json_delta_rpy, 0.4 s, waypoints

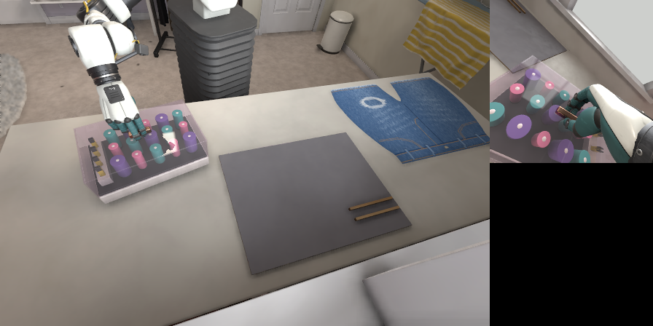R 514 -554 137, 0 3 -100, 99 -11 0, 9, tips 15 35 124, 23 59 125, 6 59 125, -10 43 56, -22 42 51. Base. Camera 1019 -594 621, -43 38 -82, 58 81 8

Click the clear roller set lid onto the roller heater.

{"arm": {"position": {"x": 0.1, "y": -3.0, "z": -2.8}, "rotation": {"roll": 0.0, "pitch": -0.1, "yaw": -0.1}, "grip": 0.00, "thumb": {"thumb_x": 1.3, "thumb_y": 18.8, "thumb_z": -7.0}, "index": {"index_x": -1.0, "index_y": -8.2, "index_z": -3.1}, "middle": {"middle_x": -1.0, "middle_y": -9.1, "middle_z": -4.1}, "ring": {"ring_x": -0.2, "ring_y": -0.2, "ring_z": -0.1}, "little": {"little_x": 0.4, "little_y": 0.0, "little_z": -0.1}}, "base": {"forward": 0.0, "left": 0.1, "turn_left": 0.0}}
